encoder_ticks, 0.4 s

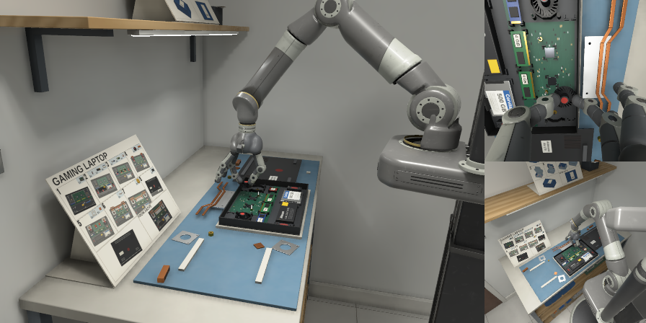R joints 5 44 5 99 -17 43 -17, 624 -10 89, 0 1 -100, 99 17 0, 20, tips 0 -21 176, 30 95 176, 0 22 178, -30 95 176. Torso joints 873. Base. Camera 41 1160 593, 43 -84 -32, -89 -46 2
2107,2554,2108,3175,1857,2534,1850,20,0,-21,176,30,95,176,0,22,178,-30,95,176,873,0,0,2048

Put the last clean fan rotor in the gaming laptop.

2235,2567,2171,3184,1773,2520,1621,5,0,-7,170,30,95,176,0,0,169,-30,95,176,874,0,0,2048
